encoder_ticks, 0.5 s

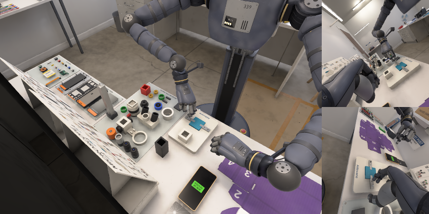R joints 67 42 -100 120 39 -47 37, 420 -42 62, 1 -2 -100, 55 83 -1, 40, tips 15 20 124, 24 74 125, 7 75 125, -10 40 66, -21 39 59. L joints 60 36 -61 55 132 -86 -95, 571 167 147, -11 -49 -87, 18 85 -50, 0, tips 21 -44 80, 18 -47 124, 6 -44 74, -10 -40 66, -22 -39 60. Torso joints 742. Base. Camera 942 232 754, -50 -42 -75, -59 80 -5
2810,2521,915,3411,2497,1513,2467,40,15,20,124,24,74,125,7,75,125,-10,40,66,-21,39,59,2725,2456,1360,2673,3544,1070,969,0,21,-44,80,18,-47,124,6,-44,74,-10,-40,66,-22,-39,60,742,0,0,2048

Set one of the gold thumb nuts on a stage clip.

2977,2563,753,3330,3045,1698,1739,36,15,21,124,24,73,125,6,72,125,-10,40,67,-21,39,59,2725,2456,1359,2673,3544,1070,969,0,22,-45,81,17,-48,125,6,-43,74,-10,-40,66,-22,-39,60,742,0,0,2048
